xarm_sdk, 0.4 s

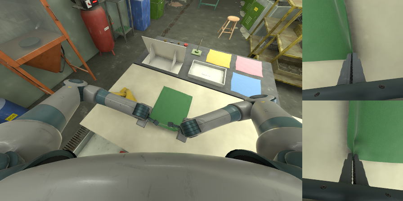R 312 -201 854, 21 -10 -97, 87 -43 23, 4. L 393 22 856, 21 -10 -97, -87 43 -23, 3. Base. Head 0 58. Camera 124 -1 1558, 53 0 -85, 0 -100 0
right.set_servo_cartesian([311.7, -201.1, 854.3, 166.6, -0.1, 64.1])
right.set_gripper_position(26)
left.set_servo_cartesian([393.1, 22.1, 856.1, -166.6, 0.0, -116.1])
left.set_gripper_position(17)
base.move(0.0, 0.0, 0.0)
head.move(-0.1, 57.9)

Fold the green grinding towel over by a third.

right.set_servo_cartesian([304.6, -198.5, 848.7, 165.9, -0.2, 64.1])
right.set_gripper_position(20)
left.set_servo_cartesian([386.3, 25.6, 849.7, -165.9, 0.3, -116.2])
left.set_gripper_position(0)
